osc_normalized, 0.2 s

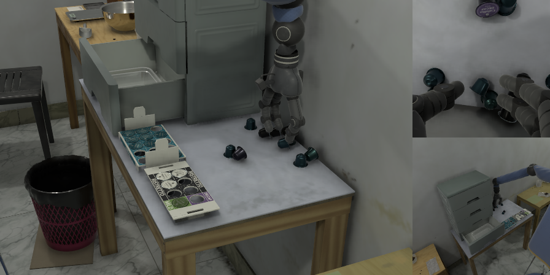R 938 -248 43, 0 0 -100, -4 100 0, 49, tips 0 -37 176, 15 35 178, -15 35 178. Base. Camera 224 -1342 695, 37 81 -46, 91 -42 0

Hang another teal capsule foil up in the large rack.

[0.002, 0.002, -0.008, 0.000, 0.000, 0.000, 0.35, 0.000, 0.000, 0.000, 0.000, 0.000, 0.000, 0.000, 0.000, 0.000, 0.000, 0.000, 0.001]
